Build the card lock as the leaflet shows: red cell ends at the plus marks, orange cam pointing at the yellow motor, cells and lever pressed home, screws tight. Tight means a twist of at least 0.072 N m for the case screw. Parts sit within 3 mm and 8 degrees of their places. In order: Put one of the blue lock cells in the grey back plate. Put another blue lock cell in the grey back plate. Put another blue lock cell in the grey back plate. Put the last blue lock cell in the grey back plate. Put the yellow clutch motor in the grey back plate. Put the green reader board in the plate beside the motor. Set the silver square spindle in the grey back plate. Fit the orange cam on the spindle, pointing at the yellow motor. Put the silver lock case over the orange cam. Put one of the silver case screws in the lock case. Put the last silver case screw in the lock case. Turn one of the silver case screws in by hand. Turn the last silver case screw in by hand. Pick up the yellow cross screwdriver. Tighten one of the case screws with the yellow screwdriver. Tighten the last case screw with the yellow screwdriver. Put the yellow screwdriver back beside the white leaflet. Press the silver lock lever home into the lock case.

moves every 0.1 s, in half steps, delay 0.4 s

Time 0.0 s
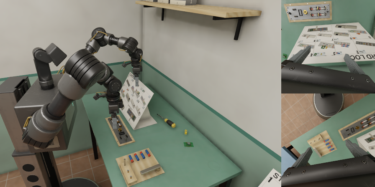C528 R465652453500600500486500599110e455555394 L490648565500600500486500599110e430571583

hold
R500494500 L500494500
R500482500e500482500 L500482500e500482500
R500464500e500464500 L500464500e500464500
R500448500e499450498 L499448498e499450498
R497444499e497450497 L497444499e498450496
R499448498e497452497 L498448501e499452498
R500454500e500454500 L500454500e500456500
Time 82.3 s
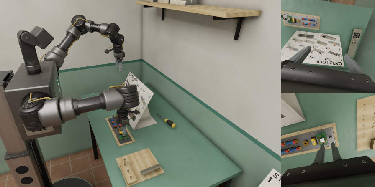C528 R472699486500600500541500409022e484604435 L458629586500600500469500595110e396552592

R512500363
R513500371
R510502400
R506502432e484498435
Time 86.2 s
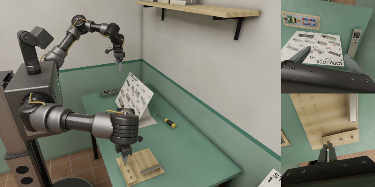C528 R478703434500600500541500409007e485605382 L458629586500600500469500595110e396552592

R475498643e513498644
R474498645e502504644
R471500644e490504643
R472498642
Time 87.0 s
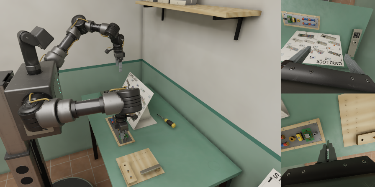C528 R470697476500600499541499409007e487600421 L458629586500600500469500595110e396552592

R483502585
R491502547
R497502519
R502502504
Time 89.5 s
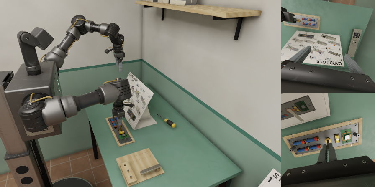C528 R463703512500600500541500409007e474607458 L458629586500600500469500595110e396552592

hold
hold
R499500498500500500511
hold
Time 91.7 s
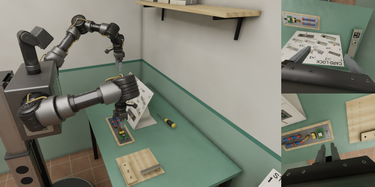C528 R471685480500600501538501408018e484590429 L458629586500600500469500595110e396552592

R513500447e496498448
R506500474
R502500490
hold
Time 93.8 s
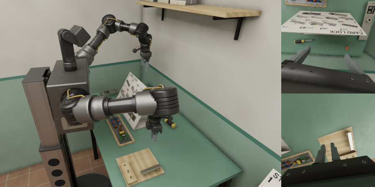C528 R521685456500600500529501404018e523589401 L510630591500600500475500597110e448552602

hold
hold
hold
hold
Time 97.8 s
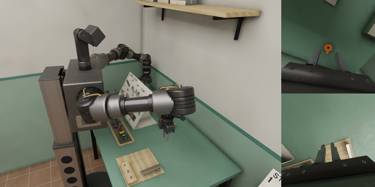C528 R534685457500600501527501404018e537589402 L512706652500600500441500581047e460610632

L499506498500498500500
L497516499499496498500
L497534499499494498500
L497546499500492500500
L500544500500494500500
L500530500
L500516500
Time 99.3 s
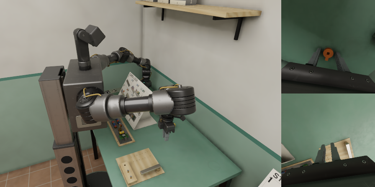C528 R534685457500600501527501404018e537589402 L511717652500600500437500578047e461617631

hold
L500500500
L500494500
L500480500500502500500
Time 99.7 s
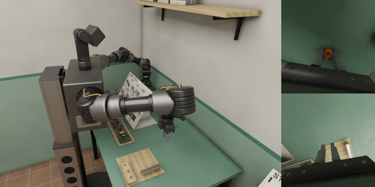C528 R534685457500600501527501404018e537589402 L511716652500600500437500578030e461617631

L500450500500506500500
L499414498500514500500
L500384496500520500500e480430508
L500366494500524500500e479422507
L498362490499526503500e483422501
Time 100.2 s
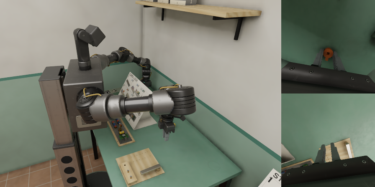C528 R535685457500600501527501404018e537589402 L511715652500600500437500578030e461616632

L496362486499528503500e488426496
L497366482499530503500e489418489
L497364477500530500500e489406483
L495364467501532502500e488404477
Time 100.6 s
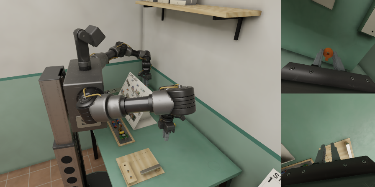C528 R534685457500600500527501404018e537589402 L511695652501600500447501585030e456604634

L491368458501532502500e487406473
L491376441501532502500e481406469
L487394423498530501500e478412468
L483422403499528503500e474422470
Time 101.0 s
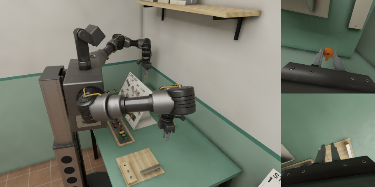C528 R535685457500600500527500404018e537589402 L511668649501600499465501594030e453588632

L480456385499528503500e476444478
L480482374498526501500e481464486
L478496370498526501500e489478489
L480498380498522501500
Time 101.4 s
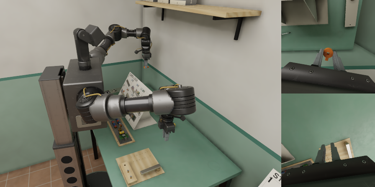C528 R534685457500600500527501404018e537589402 L509644638501600500486500599030e449570627

L484500398498518501500
L489500427498512501500
L493502457498508501500
L496502480
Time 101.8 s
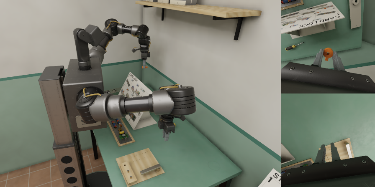C528 R534685457500600501527501404018e537589402 L505638614500600500503500600030e445561624

hold
hold
hold
hold
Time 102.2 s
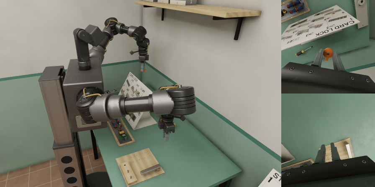C528 R534685457500600501527501404018e537589402 L503638599500600500513500599030e446560622

B497500500
B488500500
B475500500
B462500501
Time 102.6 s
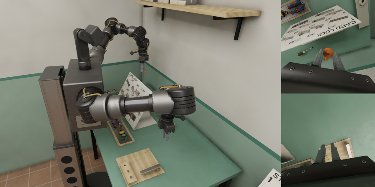C528 R534685457500600501527501404018e537589402 L502638598500600500513500599030e446560622

B451500503
B443500503
B438500502
B438500501
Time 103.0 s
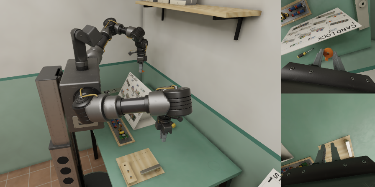C528 R528685455499600500527501404018e531589400 L497639597499600499514501599030e442560621

B438500501
B444500501
L502500499 B451500501
B461500500
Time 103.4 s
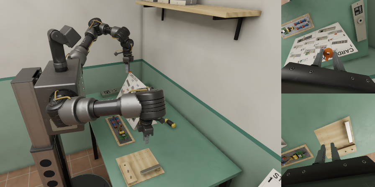C528 R503685450500600501527501404018e509589396 L471638591500600500513500599030e418560616

B472500500
B487500500
hold
hold
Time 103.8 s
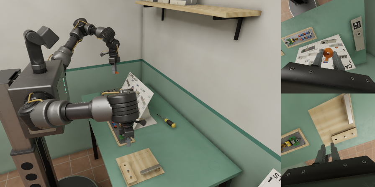C528 R480684445500600501527501404018e485589390 L448638586500600500513500599030e394560610

hold
hold
hold
hold
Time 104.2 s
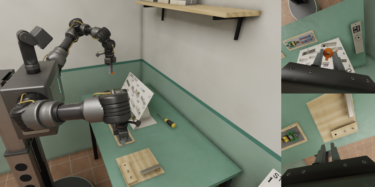C528 R476685444500600501528501404018e478589389 L443638585500600500513500599030e386560608

hold
hold
hold
hold
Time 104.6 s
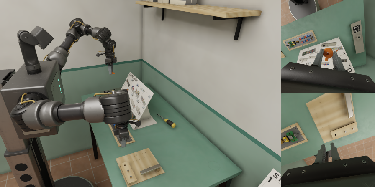C528 R475685444500600501527501404018e478589389 L443638585500600500513500599030e387560608

L501498487500502500500
L508500468500506500500
L520500433500514500500
L528500402500522500500
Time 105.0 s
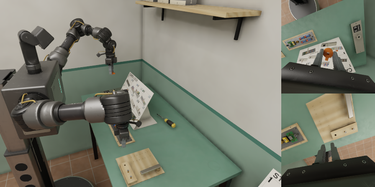C528 R476685444500600501527501404018e478589389 L444638585500600500513500599030e387560608

L533498378500528500500e569472441
L536498368500532500500e574470428
L534498364499534498500e575474421
L535500366497536499500e574480417
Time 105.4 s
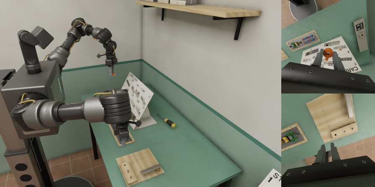C528 R476685444500600500527500404018e478589389 L446638576500600500519500598030e391558606

L535504366497538499500
L537512370498538501500
L532538378500538500500
L529568393500538500500e578528418
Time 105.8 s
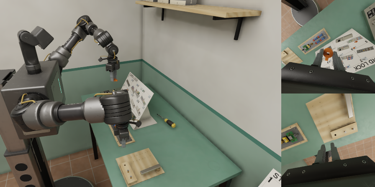C528 R476685444500600501527501404018e478589389 L453638551500600501540499592030e405553592

L524598416499538498500e574548434
L518616440497538499500e571564451
L512628460497536499500e567578463
L509632475499534498500e561584470
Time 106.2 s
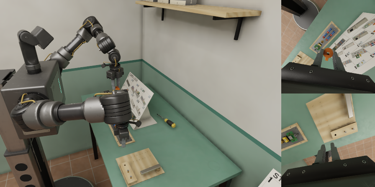C528 R476685444500600501527501404018e478589389 L459643526499600501562500578030e421552575

L506632484499532498500e555590475
L502628490499530498500e546590476
L500610496499524498500
L500586500501518497500
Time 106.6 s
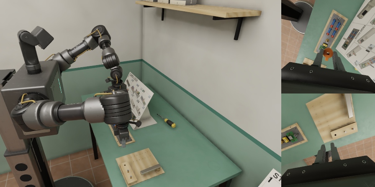C528 R476685444500600501527501404018e478589389 L463666514499600500580501560030e435564563

L501552502499510498500
L501528502
hold
L498504501
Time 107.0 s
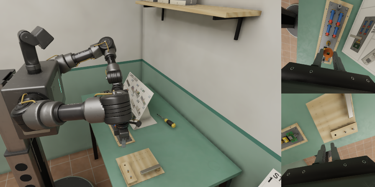C528 R476685444500600501527501404018e478589389 L463690512499600500590501544030e445581558

hold
hold
hold
hold
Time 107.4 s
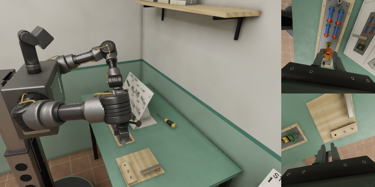C528 R476685444500600501527501404018e478589389 L463695512500600499591500541030e447587558

hold
L502506499
L502512499502502499500
L502518499
L500520500
L500518500
L500516500
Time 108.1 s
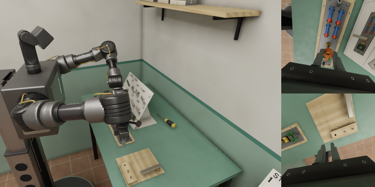C528 R476685444500600501527501404018e478589389 L463696512500600500591500541030e447587558

L500510500
L500506500
hold
hold
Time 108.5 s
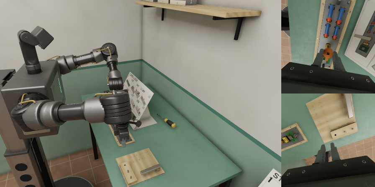C528 R476685444500600501527501404018e478589389 L464700512500600500592500540030e448590557

hold
L497504499
L497510499
L500520500
L500526500
L500532500
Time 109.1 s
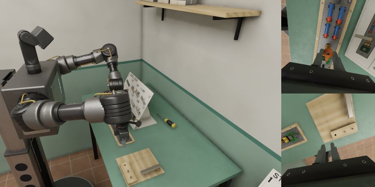C528 R476685444500600501527501404018e478589389 L464701512500600500591500540030e448591557

L500534500
L501532502e504536500
L498530501e503538503
L500520500e501528508
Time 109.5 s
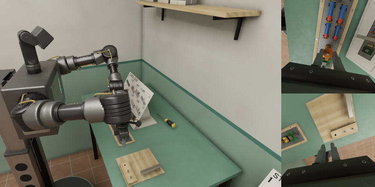C528 R476685444500600501527501404018e478589389 L464704512500600500591500540030e449594556

L500512500500500500500
L500504500
hold
hold
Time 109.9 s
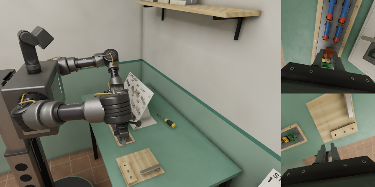C528 R476685444500600501527501404018e478589389 L464711512500600500591500540030e450601556

hold
L500502500500500500512
hold
hold
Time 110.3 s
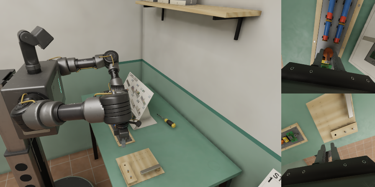C528 R476685444500600501527501404018e478589389 L464712512500600500591500540030e450603557

hold
hold
L498500501
hold
hold
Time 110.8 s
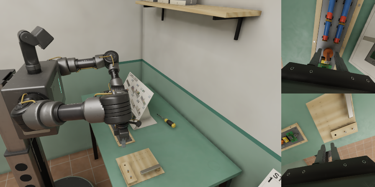C528 R476685444500600501527501404018e478589389 L464712512500600500591500540042e450603557

hold
L500486500
L499470503
L492450516500508500500
L482438540500516500540
L466444575500524500540e466442570
L453462604501528502540e454464602
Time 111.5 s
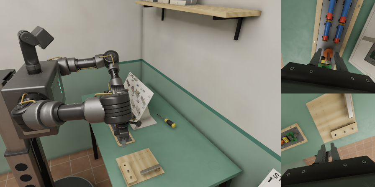C528 R476685444500600501527501404018e478589389 L464711512500600500591500540042e450603557

L441480624501532502540e440492627
L441492629500536500540e426520639
L442500630500538500529e414522636
L440502631501538502500e401530630
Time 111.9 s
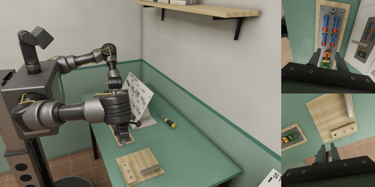C528 R476685443500600501527501404018e478589389 L459700522501600501596499529053e446593565

L441498629501538502500e389524622
L439500629500540500500e376532613
L441500629500540500500e370526598
L439500629503542501500e366518584
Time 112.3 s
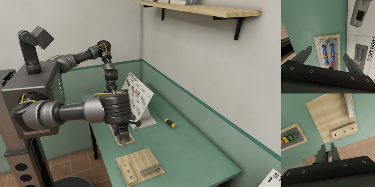C528 R476685444500600501527501404018e478589389 L448699548501600500600499505104e432594591

L442500630503542501500e364510570
L443500628502542499500e366510554
L441500629500542500500
L441500629500542500500
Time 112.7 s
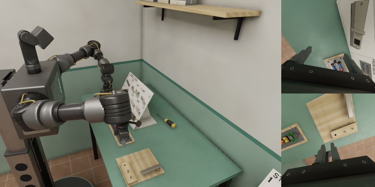C528 R476685444500600501527501404018e478589389 L436699573500600500598500478104e408600614

L444500632500540500500
L454500634502540499500
L482500633502540499500
L514500633503538501500
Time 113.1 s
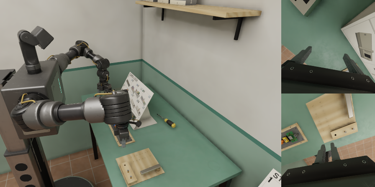C528 R476685444500600501527501404018e478589389 L424698599500600500587500452104e380602626

L553500623503538501500
L584498608503536501500
L603498596502534499500
L606498582502530499500
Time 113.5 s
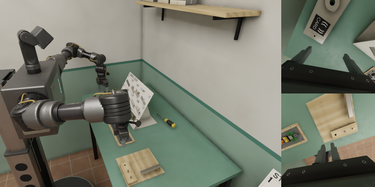C528 R475685444500600501527501404018e478589389 L417699625501600499571499430104e361607629

L584498560504522498500
L559500538504514498500
L529502518
L513504505
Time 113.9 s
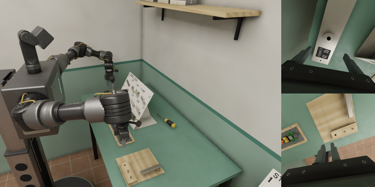C528 R476685444500600501527501404018e478589389 L432699646500600499553499415104e377605627

hold
hold
L502502499
hold
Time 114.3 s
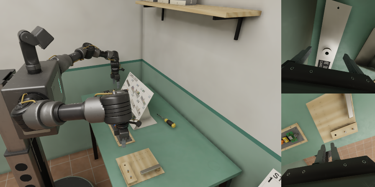C528 R476685444500600501527501404018e478589389 L442699653500600500546500411104e393606622

hold
hold
hold
L499506498
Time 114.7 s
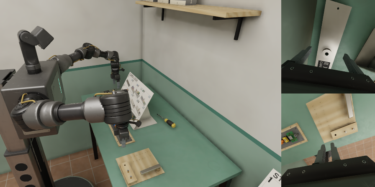C528 R476685444500600501527501404018e478589389 L442700653501600500546500411104e393606622

L497516499
L497534499498502501500e506530500
L498548501e510544498
L500554500
L500548500
L500536500
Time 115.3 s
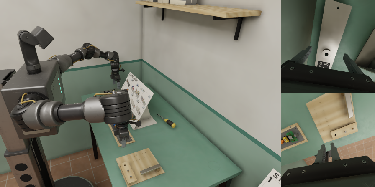C528 R476685444500600501527501404018e478589389 L442701653500600500546500411104e394607622

L499524498
L500512500
L500506500
hold
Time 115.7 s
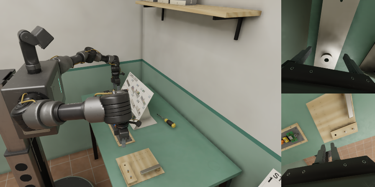C528 R476685444500600500527500404018e478589389 L442711653500600499545499411104e396615621

hold
hold
L500500500501500502460
L500500500501500502460
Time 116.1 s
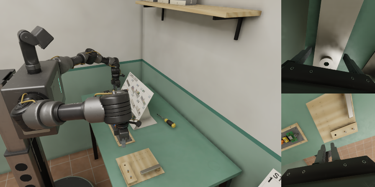C528 R476685444500600501527501404018e478589389 L442714653500600499545499411104e397617620

L500500500500500500460
L499500498500500500460
L499498498500500500460
L499498498500500500490
L500492500500500500490
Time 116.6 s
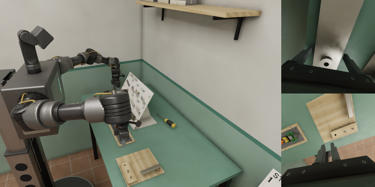C528 R476685444500600501527501404018e478589389 L442714653499600500545500411095e397617620

L500480500500500500490
L500452500
L499416498
L499386498500496500500
